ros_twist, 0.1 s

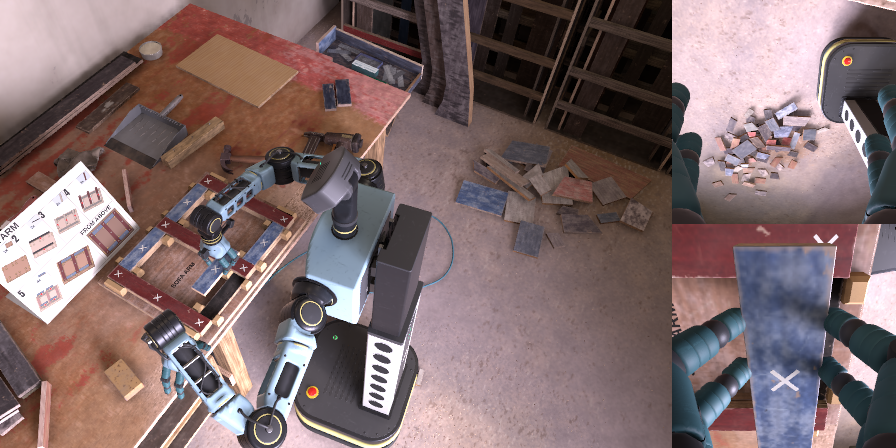R 436 59 921, 0 0 -100, -99 17 0, 43, tips 19 -29 130, 19 30 131, -19 30 131, -19 -29 130. L 310 422 1042, 0 0 -100, 0 -100 0, 112, tips 19 66 131, 19 -66 131, -19 -66 131, -19 66 131. Base. Camera -239 780 2382, 22 -54 -81, -93 -36 -1

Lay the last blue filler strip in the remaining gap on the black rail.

right_twist: {linear: {x: -0.075, y: 0.092, z: -0.107}, angular: {x: -0.14, y: 0.01, z: 0.00}}
right_gripper: {position: 0.028}
right_thumb: {thumb_x: 0.000, thumb_y: 0.000, thumb_z: 0.000}
right_index: {index_x: 0.000, index_y: 0.000, index_z: 0.000}
right_middle: {middle_x: 0.000, middle_y: 0.000, middle_z: 0.000}
right_ring: {ring_x: 0.000, ring_y: 0.000, ring_z: 0.000}
left_twist: {linear: {x: 0.000, y: 0.004, z: -0.002}, angular: {x: 0.00, y: 0.00, z: 0.00}}
left_gripper: {position: 0.112}
left_thumb: {thumb_x: 0.000, thumb_y: 0.000, thumb_z: 0.000}
left_index: {index_x: 0.000, index_y: 0.000, index_z: 0.000}
left_middle: {middle_x: 0.000, middle_y: 0.000, middle_z: 0.000}
left_ring: {ring_x: 0.000, ring_y: 0.000, ring_z: 0.000}
cmd_vel: {linear: {x: 0.000, y: 0.000}, angular: {z: 0.00}}
